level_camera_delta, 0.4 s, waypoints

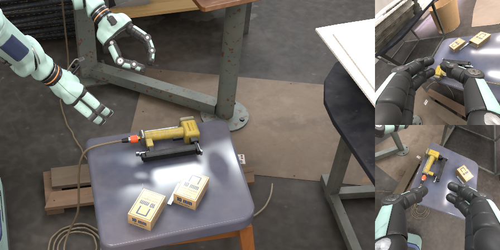R -202 1131 1274, 58 78 21, 47 -12 -87, 44, tips 0 -34 177, 15 32 178, -15 32 178. L -87 1110 1468, 69 49 -53, -71 36 -60, 12, tips 0 18 177, 15 -16 178, -15 -16 178. Camera 1852, 3 68 73, 100 -4 0

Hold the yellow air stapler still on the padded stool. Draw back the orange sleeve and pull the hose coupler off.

R532512597527525469501t500500500i500500500m500500500 L552493458507497508501t500500500i500500501m500500501
